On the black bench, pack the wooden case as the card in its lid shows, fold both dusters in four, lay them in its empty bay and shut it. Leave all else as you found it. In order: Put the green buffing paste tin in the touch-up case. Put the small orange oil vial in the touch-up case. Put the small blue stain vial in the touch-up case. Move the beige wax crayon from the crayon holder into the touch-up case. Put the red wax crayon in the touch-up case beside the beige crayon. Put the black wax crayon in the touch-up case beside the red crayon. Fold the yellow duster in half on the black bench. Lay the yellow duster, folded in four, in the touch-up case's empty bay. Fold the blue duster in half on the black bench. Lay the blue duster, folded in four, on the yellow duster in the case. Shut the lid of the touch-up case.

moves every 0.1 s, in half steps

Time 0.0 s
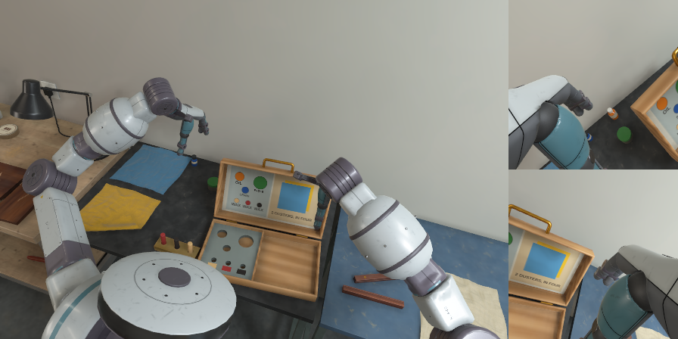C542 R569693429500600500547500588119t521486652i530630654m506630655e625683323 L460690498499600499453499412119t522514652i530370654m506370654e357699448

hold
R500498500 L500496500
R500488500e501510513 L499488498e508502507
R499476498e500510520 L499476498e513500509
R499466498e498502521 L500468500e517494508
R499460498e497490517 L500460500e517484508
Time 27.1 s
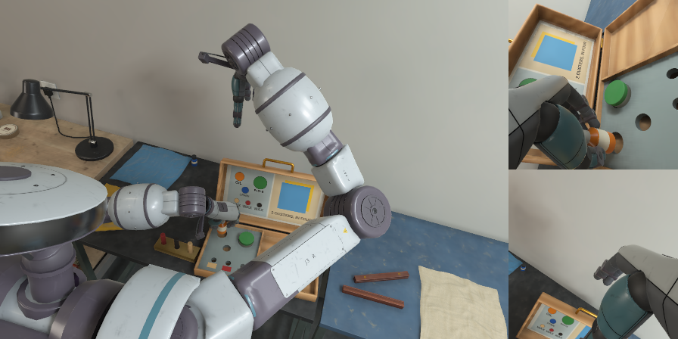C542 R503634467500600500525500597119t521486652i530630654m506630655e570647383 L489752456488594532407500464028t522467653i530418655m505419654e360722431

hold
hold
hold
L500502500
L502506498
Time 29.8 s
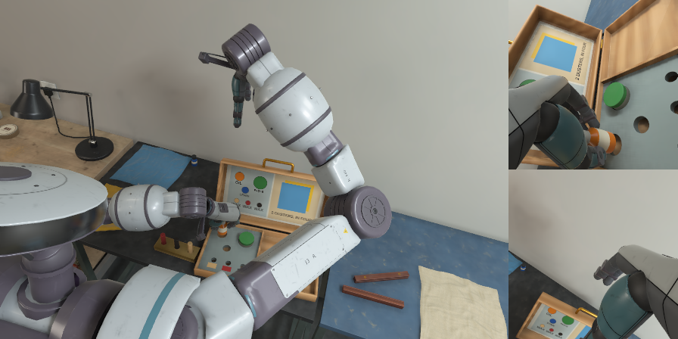C542 R503634467500600500525500597119t521486652i530630654m506630655e570647383 L490752455487594532407500463028t522467653i530418655m506419654e361723431

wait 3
L498502500
L498506500
L498510500
L500512500
L500512500
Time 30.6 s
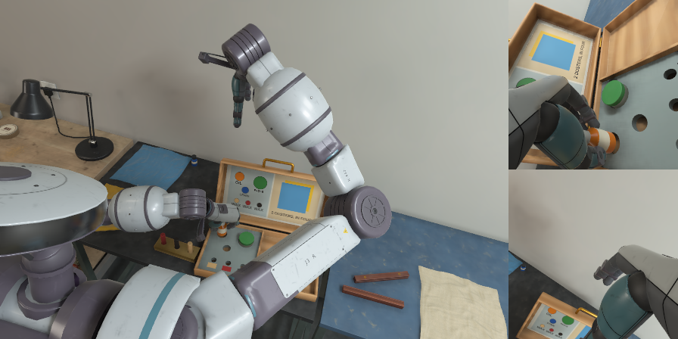C542 R503634467500600500525500597119t521486652i530630654m506630655e570647383 L490754455487594532407500463028t522467653i530418655m506419654e360724430

L500512500
L498512500
L498512500
L500512500
L500512500
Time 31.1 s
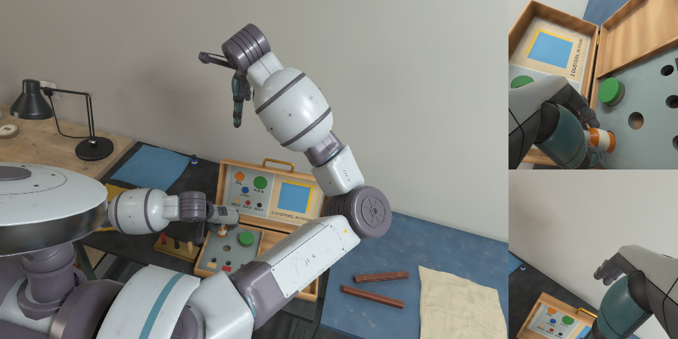C542 R503634467500600500525500597119t521486652i530630654m506630655e570647383 L490756455487594532407500463028t522467653i530418655m506419654e360725429

L500512500
L500514500
L500512500
L500512500
L500510500
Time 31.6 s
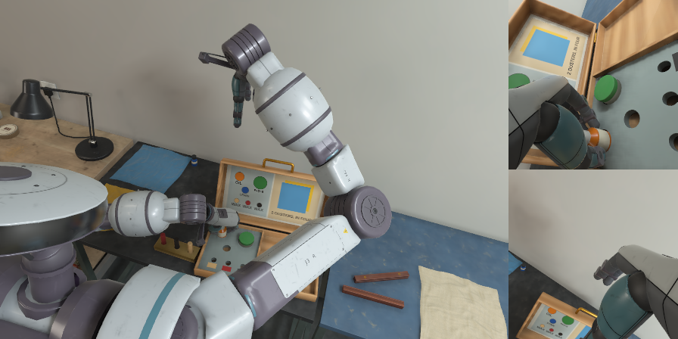C542 R503634467500600500525500597119t521486652i530630654m506630655e570647383 L489760455487594532407500463028t522467653i530418655m506419654e359726428

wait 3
Lt500493499i500505499m500502500
Lt501500500i500500501m500501500
Lt500501500i500499500m500499500
hold
Lt500501500i500499500m500499500
Li500499500m500498500
Lt501505500i500495500m500494500
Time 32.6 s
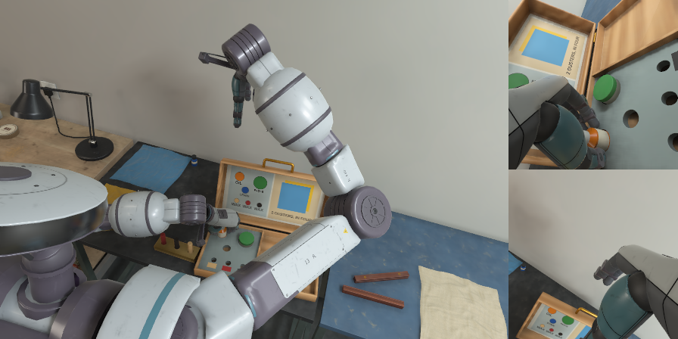C542 R503634467500600500525500597119t521486652i530630654m506630655e570647383 L490760455487594532407500463033t521469653i530416655m506417655e359726428

Lt500506500i500494500m500492500
Lt500504500m500495500
hold
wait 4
L500480500500502500500t500502500i500498500m500498500
L498456500500506498500t500505500i500494500m500494500
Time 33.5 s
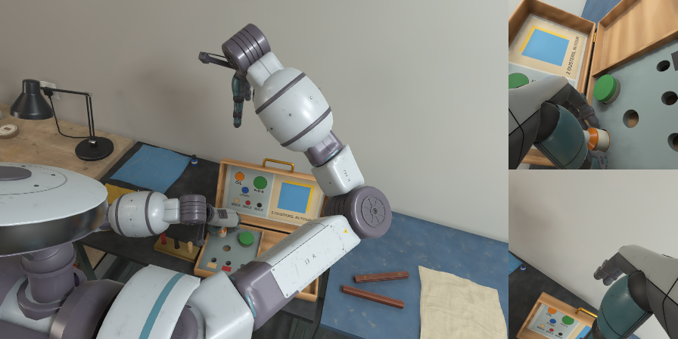C542 R503634467500600500525500597119t521486652i530630654m506630655e570647383 L489759455487594532407500463044t522474653i530410655m506410655e359726428

L489426506502508498500t500506500i500494500m500493500e487462527
L476412513500510498500
L456410526499512496500m500498500
L436424536499514496500
L417452548499514496500
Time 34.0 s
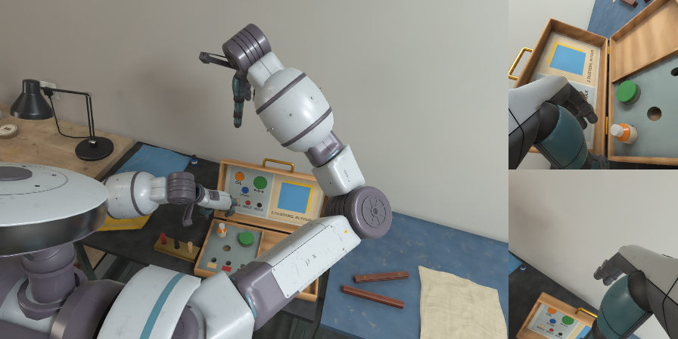C542 R504634467500600500525500597119t521486652i530630654m506630655e570647383 L482740459493594533404503472056t521480653i530404655m506403655e350716434

L409472556499512496500
L404494563500510498500
L409502568500510498500e401464482
L419508576500512498500e416462485
L429508588499512496500
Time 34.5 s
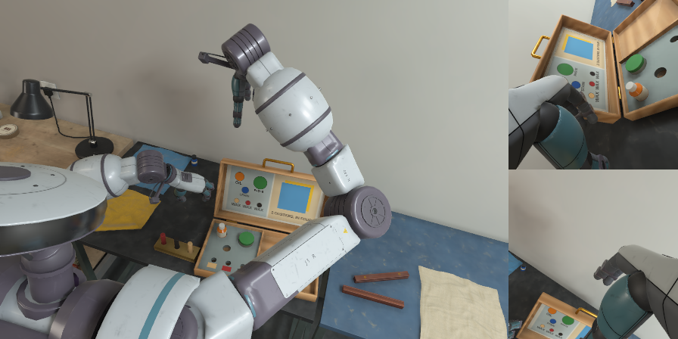C542 R503634467500600500525500597119t521486652i530630654m506630655e570647383 L460737475499594534402505482056t522480653i530404655m506403655e326707431

L443510596499512496500
L454506604501510496500
L467506608502510498500
L476508610502510498500
L486508610502512498500
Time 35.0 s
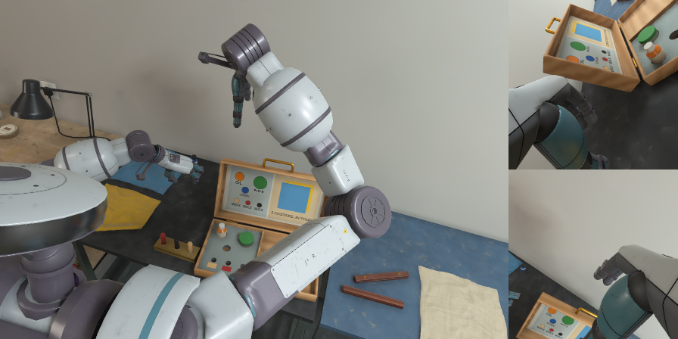C542 R503634467500600500525500597119t521486652i530630654m506630655e570647383 L450739501505594534401508492056t522480653i530404655m506403655e321701432

L492506611502510498500
L497506613502510498500
L499506612502510498500
L500508612502510498500
L502508609502510498500
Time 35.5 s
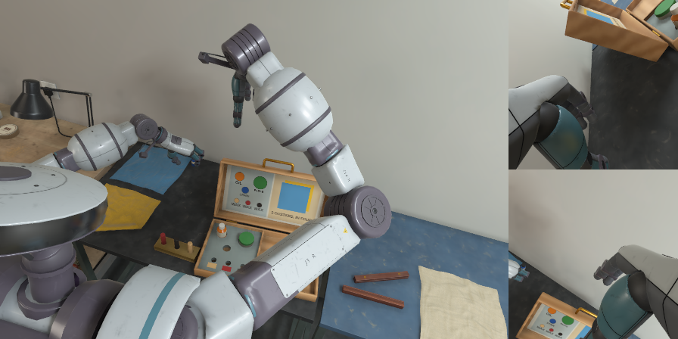C542 R503634467500600500525500597119t521486652i530630654m506630655e570647383 L449741528511594533401511502056t522480653i530404655m506403655e335699439

L502510609502510498500e586482535
L501516606502510498500e596478533
L502528599502510500500e605478529
L502540585504510499500e610480524
L502550555502508500500e588488514
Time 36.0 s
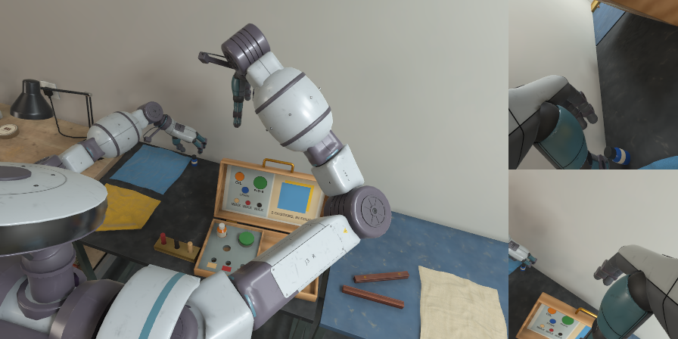C542 R503634467500600500525500597119t521486652i530630654m506630655e570647383 L449746554517593531402514512056t522480653i530404655m506403655e360694447

L501546528502504500500
L499530508
L498512500502500502500
L498498500
hold
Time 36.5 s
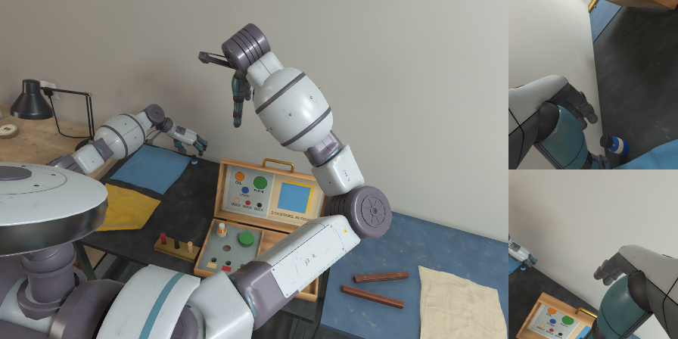C542 R503634467500600500525500597119t521486652i530630654m506630655e570647383 L450752557518593532402514514056t522480653i530404655m506403655e368694447

hold
hold
L502516500t500497500i500503500m500502500
L502532498t500494500i500506500m500506500
L502550498t500491500i500509500m500509500
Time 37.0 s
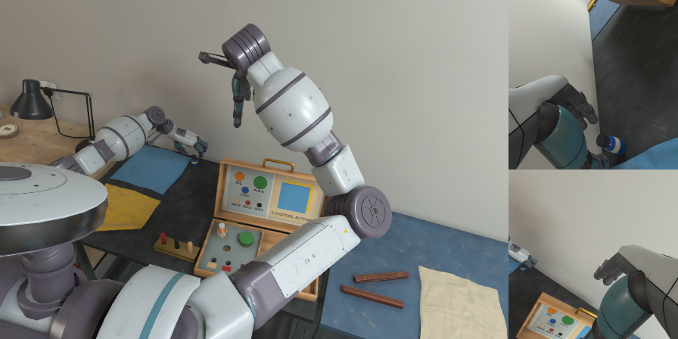C542 R503634467500600500525500597119t521486652i530630654m506630655e570647383 L450755557518593532402514514051t522478653i530407655m506406655e369695447

L502552500t500489500i500511500m500510500
L504544499t500489500i500511500m500511500
L502530500t500489500i500507500m500511500
L500512500t500496500i500507500m500506500
Lt500497500m500505500
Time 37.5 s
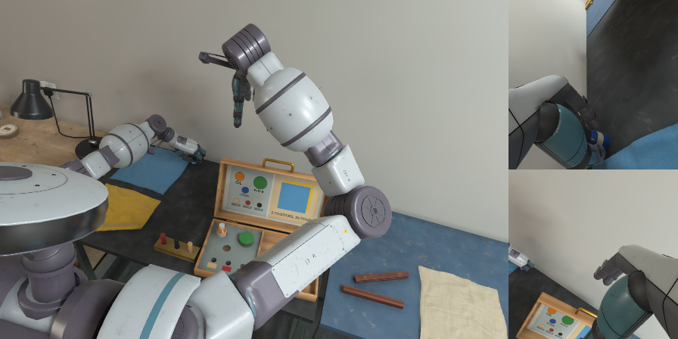C542 R503634467500600500525500597119t521486652i530630654m506630655e570647383 L450764557518593532402514514022t522463654i530420655m506421655e374698446

Lt500499499i500503499m500501499
Lt500493498i500505498m500502499
Lt501490497i500505498m500502499
Li500505498
L500500500i500505498m500503499
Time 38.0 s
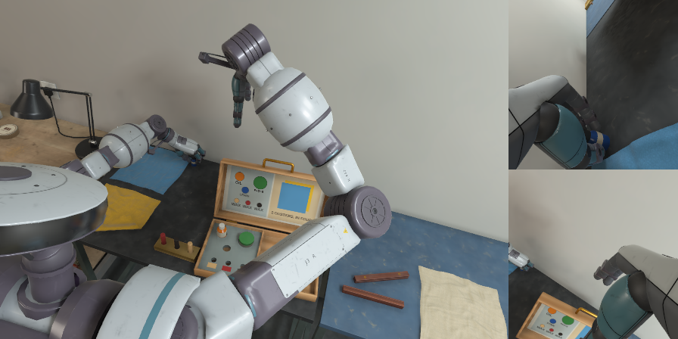C542 R503634467500600500525500597119t521486652i530630654m506630655e570647383 L450764557518593532402514514019t521462653i530422654m506423654e373698446

Lt501491498i500507498
hold
L502488498t501490498m500503499
L502470491i499507498
L503452473t501489497m500504498
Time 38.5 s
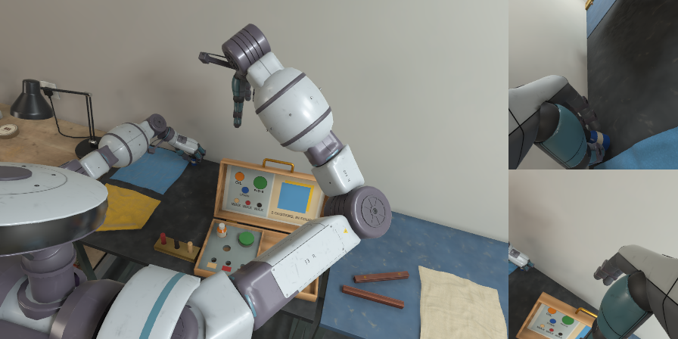C542 R503634467500600500525500597119t521486652i530630654m506630655e570647383 L451762556518593532402514514018t521462653i530423654m505423654e371698446

L504448444i499508498e406516487
L507454419t502488497i500509498m501505499e392520479
L510464400t502487497e393522473
L512474390e402524467
L513482384m500504498e413520467
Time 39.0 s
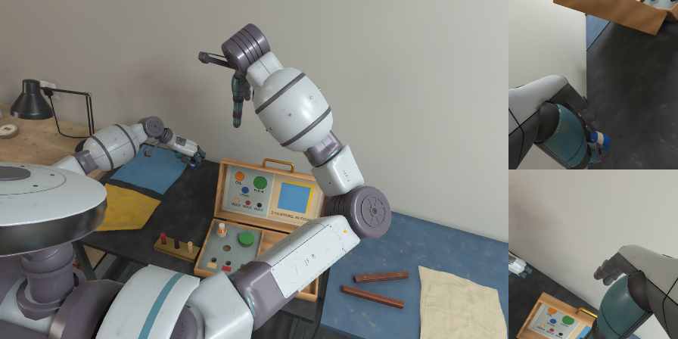C542 R503634467500600500525500597119t521486652i530630654m506630655e570647383 L452752537517593533402513514018t522462653i530423655m506424655e347703441

L513482386t501490497i499507498e423514470
L513486386498502498500t501491497i499506498m500503498e431512470
L513486386t501492498e440510473
L515486385t501491498m500502499e447508475
L520482387t501488497i500507498m500503499e455504478
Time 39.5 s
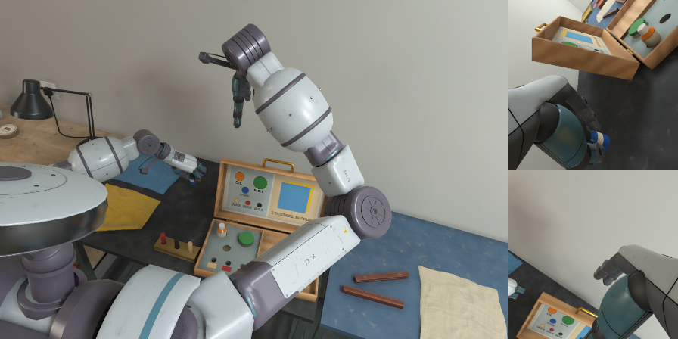C542 R503634467500600500525500597119t521486652i530630654m506630655e570647383 L456747508517593533402513514018t522462653i530423655m506424654e329705434

L522486386498502498500t501487497i500508498e466506480
L526484389m500504499
L530484391
L537486391t501489497i499507498
L541484395t501490498m501503499
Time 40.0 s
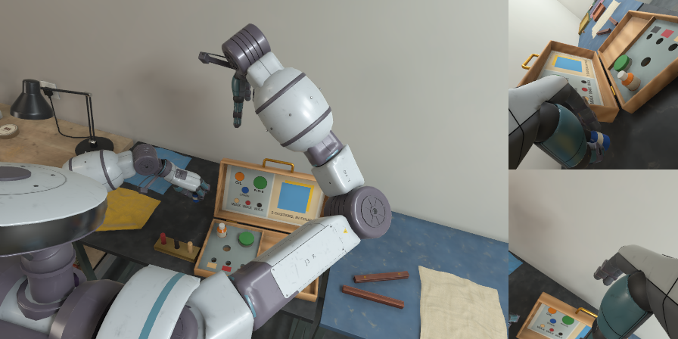C542 R503634467500600500525500597119t521486652i530630654m506630655e570647383 L462744480518593532402514514018t522462653i530423655m505424654e324708429

L548484397t501492498i500506498
L557484400
L564486405t501493498i500505499m500502499
L571486413i499504499
L576492417t501492498
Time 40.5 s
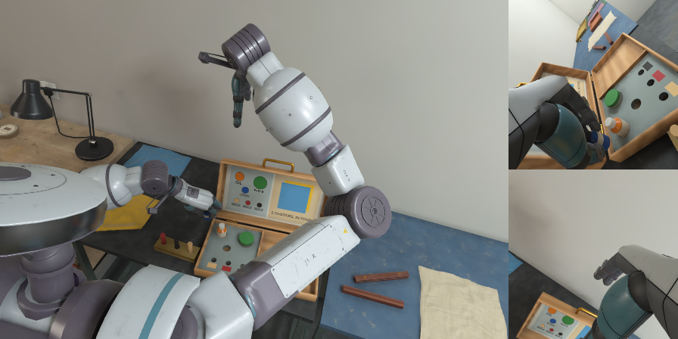C542 R503634467500600500525500597119t521486652i530630654m506630655e570647383 L477740456518593532402514514019t522462653i530423655m506424654e333714429

L579504420e572530507
L572524428
L557550445
L537566460t501491498i500506499m500503499
L518564478
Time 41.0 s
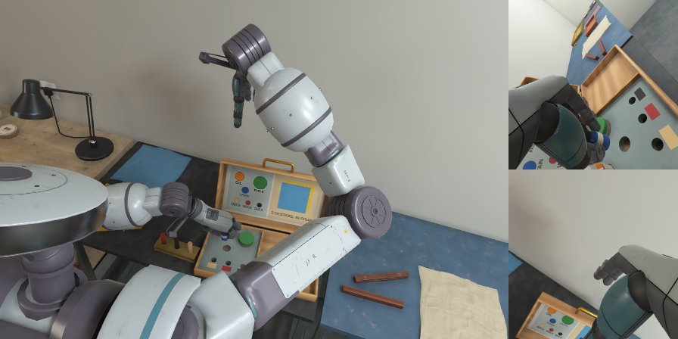C542 R504634467500600500525500597119t521486652i530630654m506630655e570647383 L493748440517593532402513514019t522462653i530423655m506424654e347724428

L507548493i500506498
L500526500t501493498i500505498
Lm500502499
hold
Lt501491498m500503499
Lt501489497i500507498
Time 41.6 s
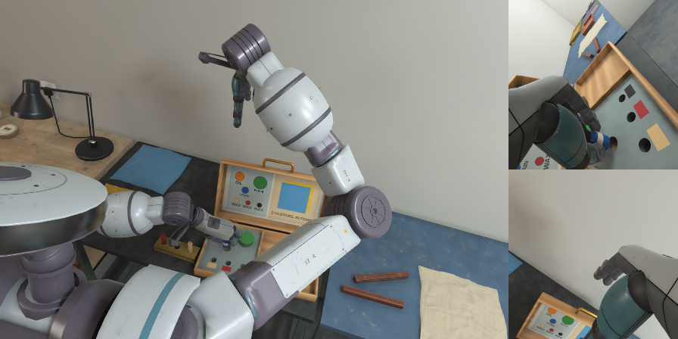C542 R503634467500600500525500597119t521486652i530630654m506630655e570647383 L493754439518593532402514514019t522462653i530423655m505424654e347727425

L500504500t501488497m501504499
L502508500i499508498m501504498
L502512498
L502510498t501489497
L500512498
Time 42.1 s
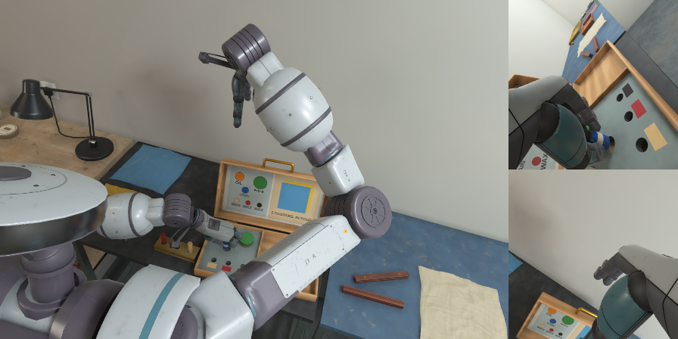C542 R503634467500600500525500597119t521486652i530630654m506630655e570647383 L494756439518593532402514514018t522462653i530423655m506424654e347728424

L500512500
L500512500
L500510500
L500512500
L500514500
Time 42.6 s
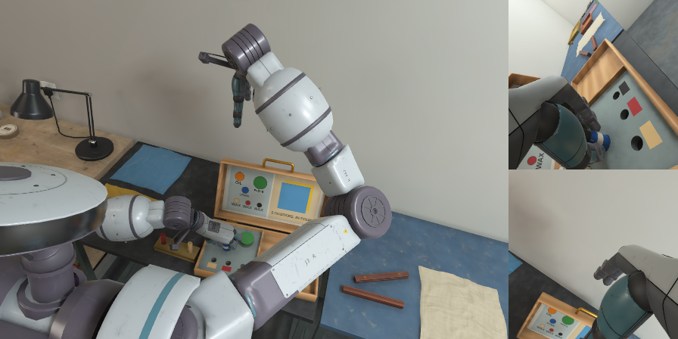C542 R503634467500600500525500597119t521486652i530630654m506630655e570647383 L494759439518593532402514514018t522462653i530423655m506424654e347729424

L500512500
L500512500
L500512500
L500512500
L500500500
